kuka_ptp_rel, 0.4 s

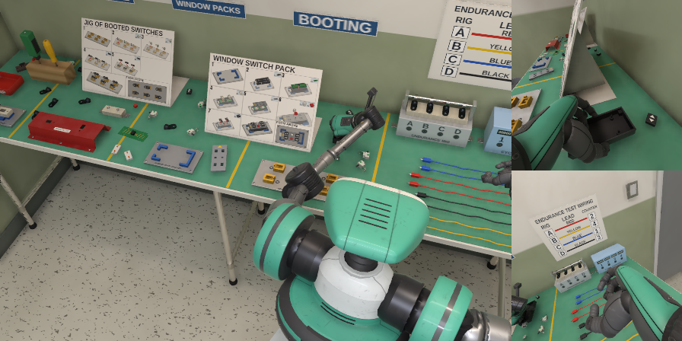R joints 78 71 -34 125 74 -63 94, 541 -165 299, 30 76 -58, 93 -36 0, 15, tips 17 26 106, 17 68 108, 6 43 74, -10 40 66, -21 39 60. L joints 80 19 -42 50 1 -102 125, 729 353 46, 43 15 -89, 32 -95 0, 31, tips 15 -15 124, 15 -77 125, 6 -44 66, -9 -40 59, -21 -39 53. Torso joints 153. Base. Camera -513 -180 1338, 53 40 -75, 56 -83 -6

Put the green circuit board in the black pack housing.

R: PTP_REL {A1 -0.63, A2 -0.26, A3 -0.14, A4 0.24, A5 0.52, A6 0.90, A7 -0.97}
R: GRIP(15.7)
L: PTP_REL {A1 2.81, A2 4.19, A3 2.40, A4 11.27, A5 1.77, A6 -5.81, A7 -9.99}
L: GRIP(16.1)
L: SET_middle({middle_x 0.0, middle_y -1.1, middle_z -4.2})
L: SET_ring({ring_x -0.9, ring_y -0.9, ring_z -1.6})
L: SET_little({little_x -0.3, little_y -0.8, little_z -1.2})
